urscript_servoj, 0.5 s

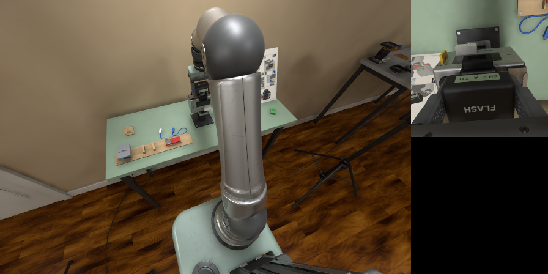R joints -1 24 -11 91 6 62 -12, 582 -72 211, 8 0 -100, 0 100 0, 71. Torso joints 463. Base. Camera 1 124 665, 56 -21 -81, -35 -94 0
servoj([-0.0124, 0.4142, -0.1977, 1.5850, 0.1015, 1.0753, -0.2069])
rq_move(90)
set_torso([0.463])
set_base([0.000, 0.000, 0.0000])

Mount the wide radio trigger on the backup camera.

servoj([-0.0103, 0.4298, -0.1947, 1.5631, 0.1067, 1.0714, -0.2069])
rq_move(113)
